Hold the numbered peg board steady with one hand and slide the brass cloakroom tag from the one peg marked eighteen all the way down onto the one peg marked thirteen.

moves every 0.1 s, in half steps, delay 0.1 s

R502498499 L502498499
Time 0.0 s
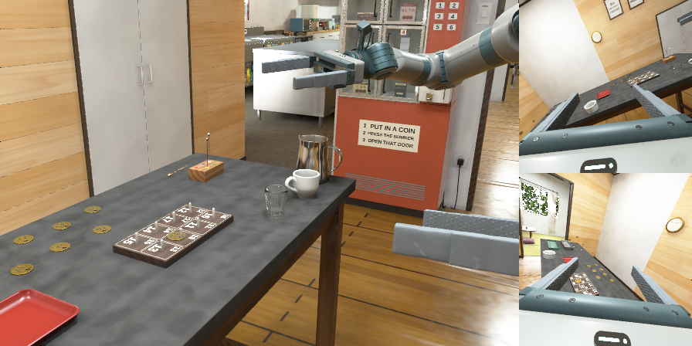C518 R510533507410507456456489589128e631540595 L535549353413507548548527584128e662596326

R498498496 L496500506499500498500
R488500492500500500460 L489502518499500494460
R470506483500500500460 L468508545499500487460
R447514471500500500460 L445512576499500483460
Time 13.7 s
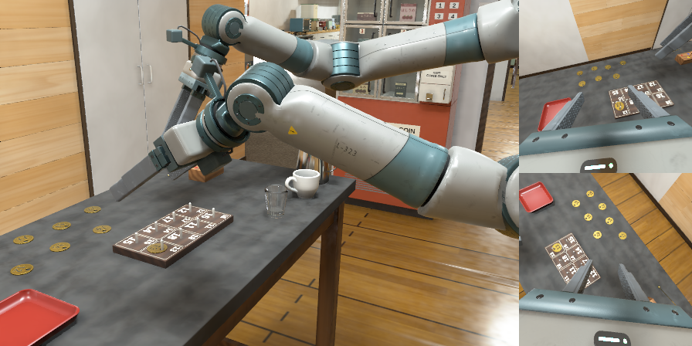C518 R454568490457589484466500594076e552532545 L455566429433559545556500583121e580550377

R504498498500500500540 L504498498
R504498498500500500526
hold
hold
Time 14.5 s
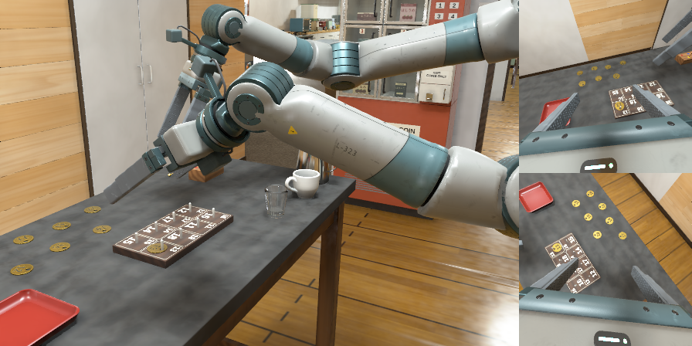C518 R454568490457589484466500594128e552532545 L455566429433559545556500583128e580550377

hold
hold
hold
hold
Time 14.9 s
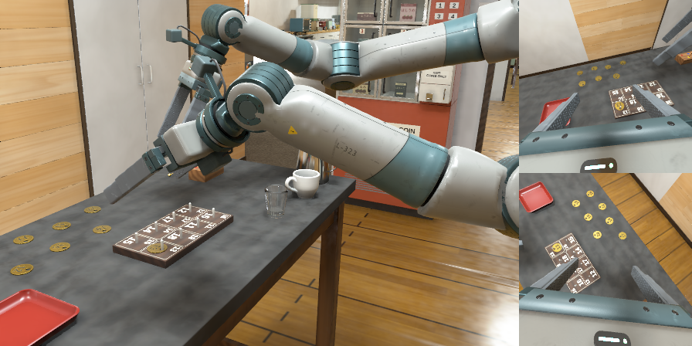C518 R454568490457589484466500594128e552532545 L455566429433559545556500583128e580550377

done
